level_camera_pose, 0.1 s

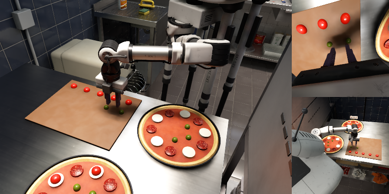R -107 552 641, 0 100 0, 94 0 -35, 32. Base. Camera 614, 3 63 78, 100 -4 0
R473638410500600500594500465032 B500500500

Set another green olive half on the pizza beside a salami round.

R466640415500600500594500465032
